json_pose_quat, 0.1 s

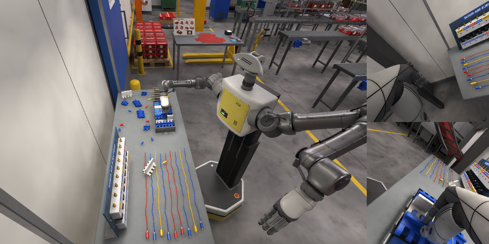R 325 -483 90, 1 4 -100, 39 92 4, 0, tips 17 39 134, 18 57 135, 7 49 68, -11 47 60. L 404 538 404, 0 0 -100, -100 0 0, 104, tips 9 10 133, 25 -112 135, 6 -113 135, -11 -113 131. Base. Camera 844 563 1066, -41 -61 -68, -86 51 5
{"right": {"position": [0.325, -0.483, 0.090], "rotation": [0.002, 0.199, 0.980, 0.018], "gripper": 0.000, "thumb": [0.017, 0.039, 0.134], "index": [0.018, 0.057, 0.135], "middle": [0.007, 0.049, 0.068], "ring": [-0.011, 0.047, 0.060]}, "left": {"position": [0.404, 0.538, 0.404], "rotation": [0.000, 0.707, -0.707, 0.001], "gripper": 0.104, "thumb": [0.009, 0.010, 0.133], "index": [0.025, -0.112, 0.135], "middle": [0.006, -0.113, 0.135], "ring": [-0.011, -0.113, 0.131]}, "base": [0.000, 0.000, 0.000]}

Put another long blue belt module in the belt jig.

{"right": {"position": [0.325, -0.483, 0.081], "rotation": [0.003, 0.199, 0.980, 0.018], "thumb": [0.018, 0.058, 0.127], "index": [0.022, 0.039, 0.127], "middle": [0.007, 0.048, 0.068], "ring": [-0.011, 0.047, 0.061]}}
